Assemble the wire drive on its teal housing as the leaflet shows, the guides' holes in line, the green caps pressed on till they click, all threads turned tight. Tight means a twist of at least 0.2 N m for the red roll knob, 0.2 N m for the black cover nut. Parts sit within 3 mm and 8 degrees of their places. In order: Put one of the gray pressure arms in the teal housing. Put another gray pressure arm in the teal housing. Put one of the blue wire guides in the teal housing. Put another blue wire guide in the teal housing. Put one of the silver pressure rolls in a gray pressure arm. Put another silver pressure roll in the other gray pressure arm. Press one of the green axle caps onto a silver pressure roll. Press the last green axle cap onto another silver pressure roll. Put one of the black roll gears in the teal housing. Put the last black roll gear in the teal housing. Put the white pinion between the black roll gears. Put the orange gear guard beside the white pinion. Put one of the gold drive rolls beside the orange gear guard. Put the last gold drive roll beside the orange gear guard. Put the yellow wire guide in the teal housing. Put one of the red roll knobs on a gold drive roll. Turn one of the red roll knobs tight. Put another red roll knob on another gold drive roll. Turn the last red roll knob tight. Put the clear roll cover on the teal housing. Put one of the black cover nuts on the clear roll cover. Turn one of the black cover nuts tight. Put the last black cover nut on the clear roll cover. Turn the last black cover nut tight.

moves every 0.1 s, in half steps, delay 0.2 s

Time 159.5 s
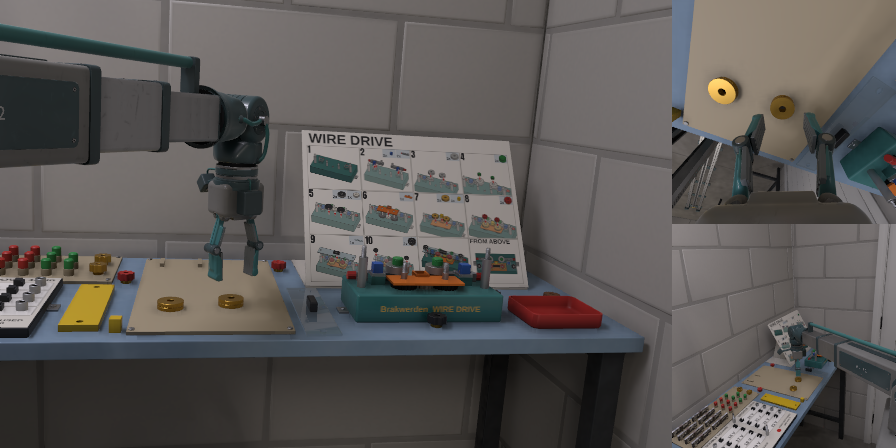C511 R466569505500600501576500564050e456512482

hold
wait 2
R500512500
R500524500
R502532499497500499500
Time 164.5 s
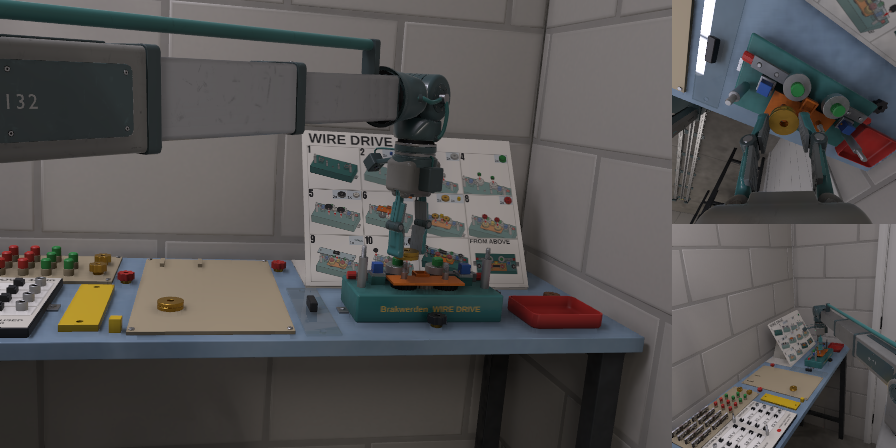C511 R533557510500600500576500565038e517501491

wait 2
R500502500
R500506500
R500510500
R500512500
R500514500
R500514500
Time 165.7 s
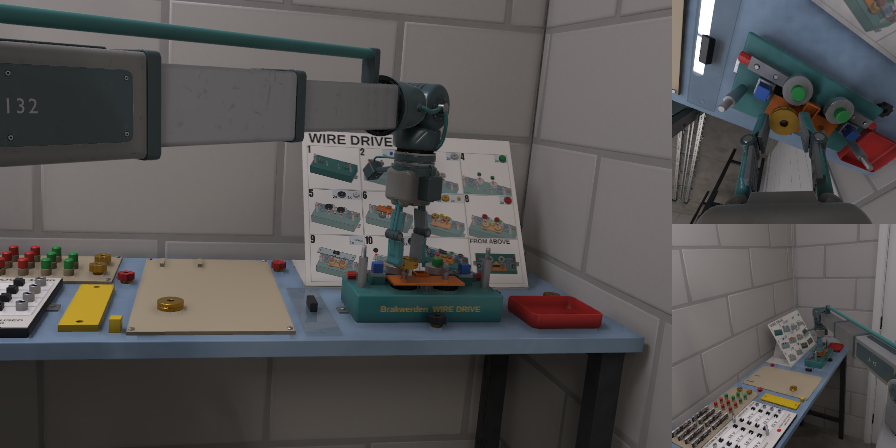C511 R533561510500600500576500565038e517504491

R500514500
R500514500
R500514500
R500514500
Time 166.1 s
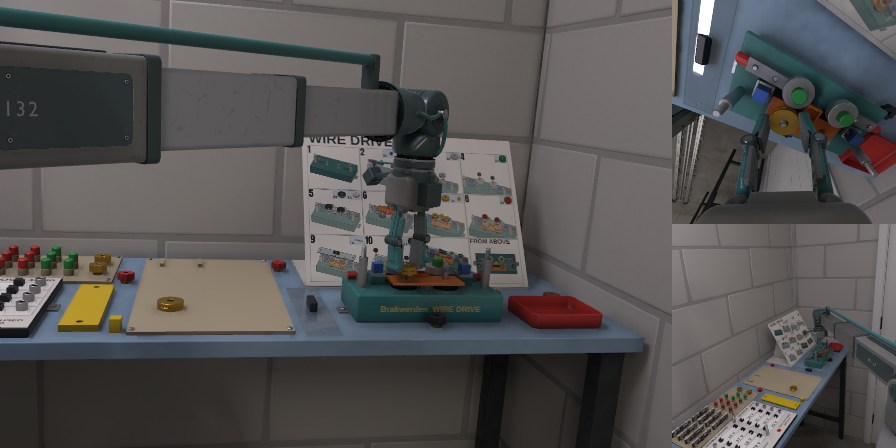C511 R533563510500600500576500565038e517507491

R500510500
R500506500
hold
hold
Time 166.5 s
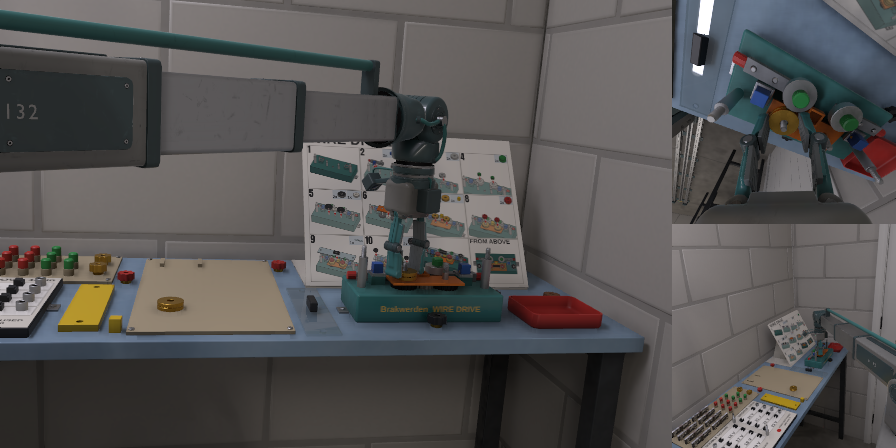C511 R533565510500600500576500565038e517508491

hold
R500500500500500500510
R500500500500500500508
hold
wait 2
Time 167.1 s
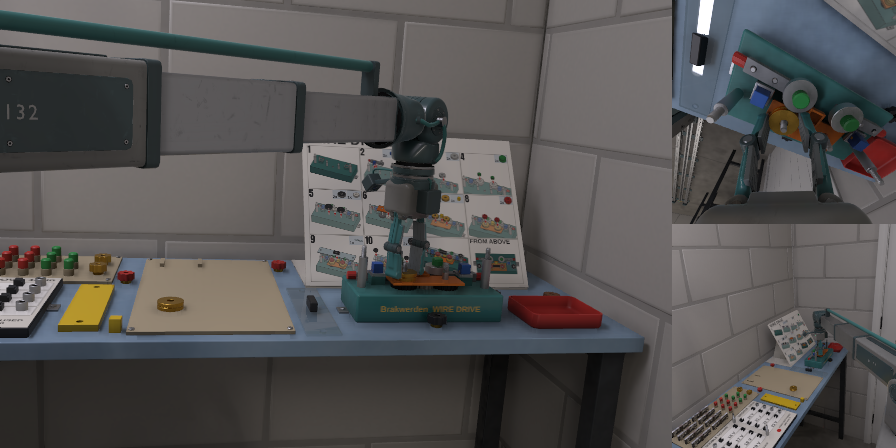C511 R533565510500600500576500565041e517508491

hold
R500482500500498500500
R497462499500494500505
R487432498500482500500
R470416496500470500500
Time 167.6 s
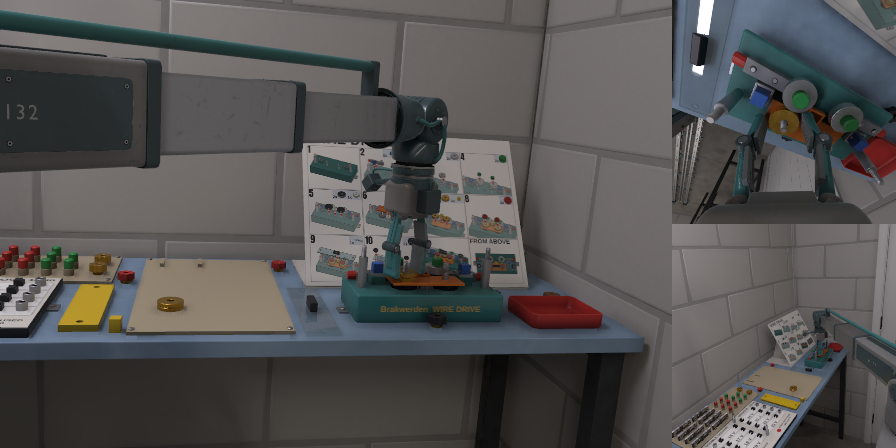C511 R533565510500600500576500565046e517508491

R439418491500460500500
R410438488500456500500
R386470483500454500500
R376498482500454500500
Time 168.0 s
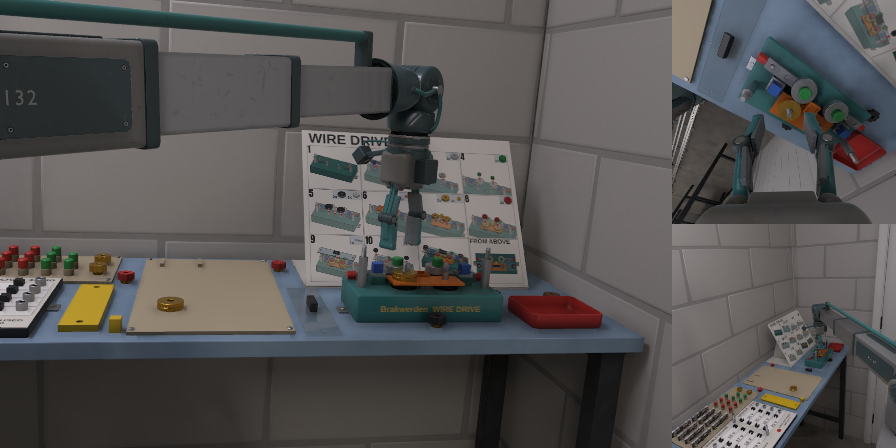C511 R528552510500600500566500575051e513497490

R372518479500454500500
R372526479500454500500
R373530481500454500500
R373530481501454502500
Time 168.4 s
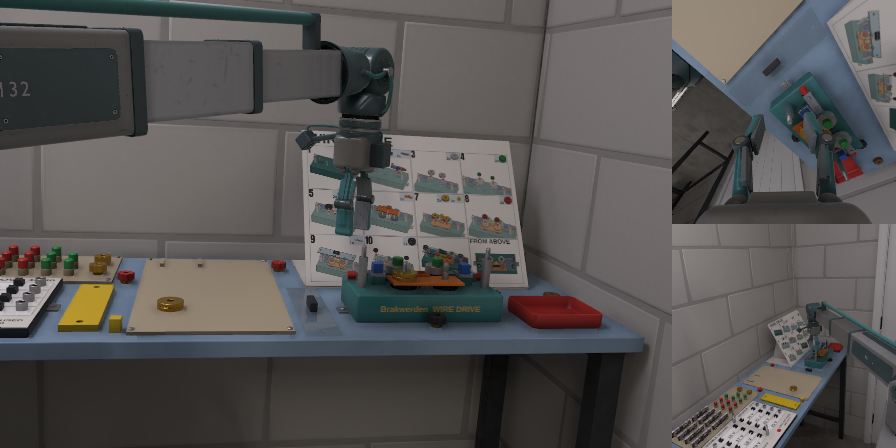C511 R505550506501600500540500592051e489496485

R373532481499454503500
R373532481498454501500
R372530482498454501500
R373530481500454500500
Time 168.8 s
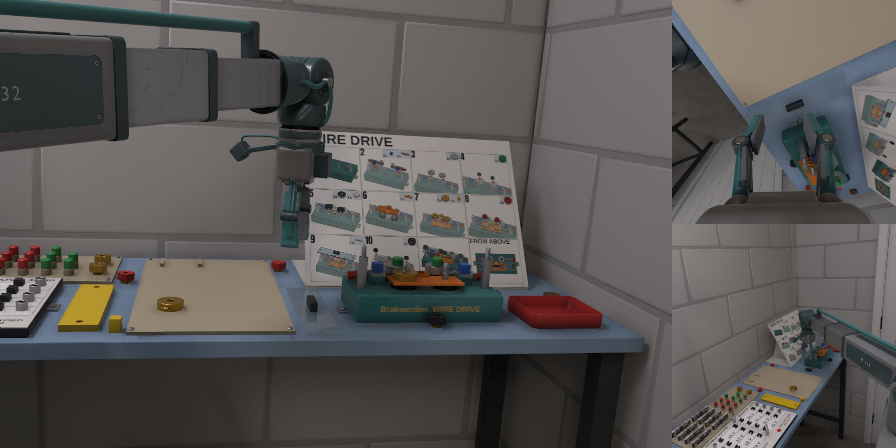C511 R484555503500600500514500599051e469501481

R373532481501454502500
R375534480501454502500
R386538483501458502500
R400540484500462500500
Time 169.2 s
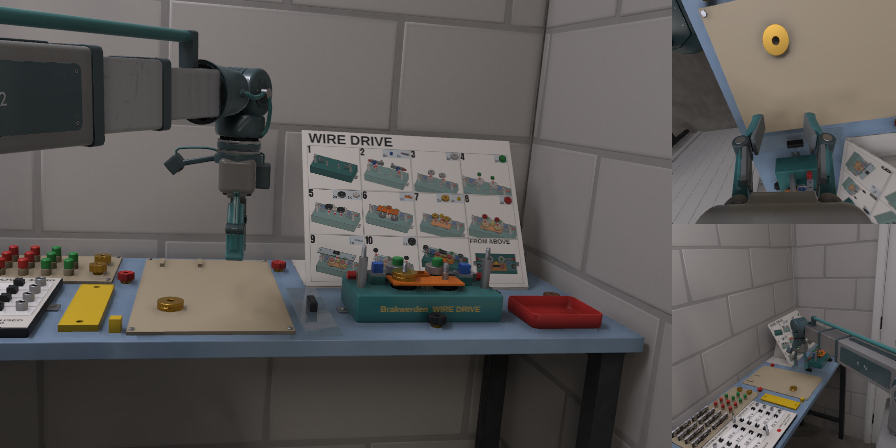C511 R465560500501600500490500599051e455504477

R429540490500474500500
R457536493
R480526498
hold
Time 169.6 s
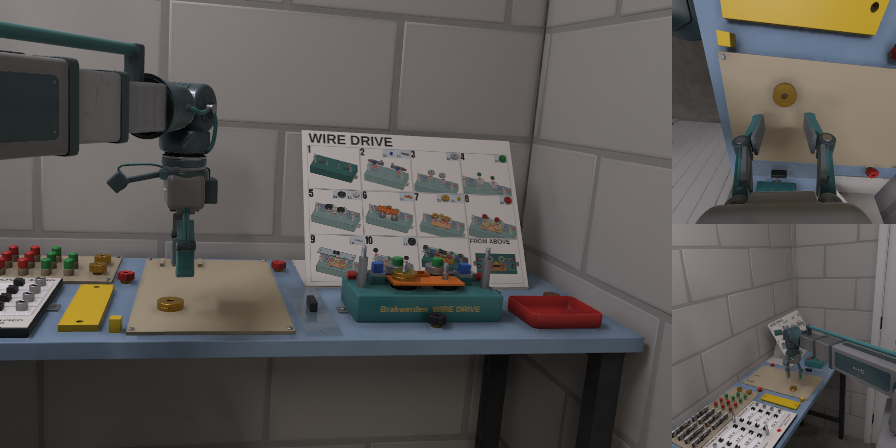C511 R447567498501600500467500595051e439510474

R500506500
hold
hold
hold
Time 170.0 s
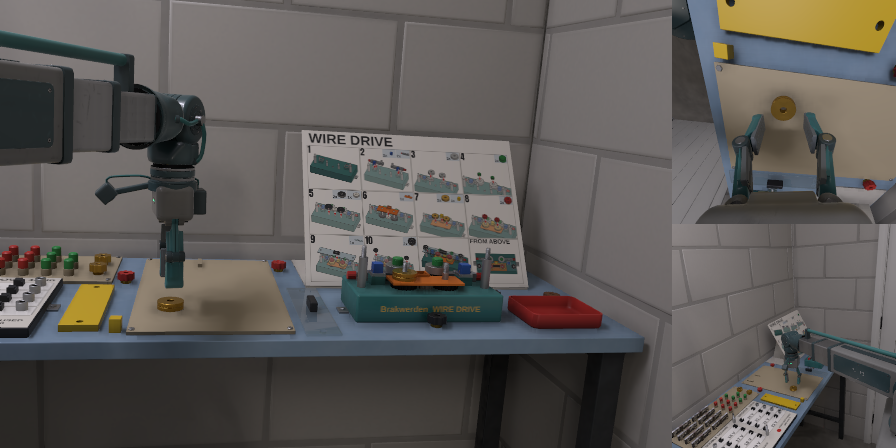C511 R444570497500600500466500594051e437512473

hold
R500512500
R499524498
R499532498
R500530500500498500500
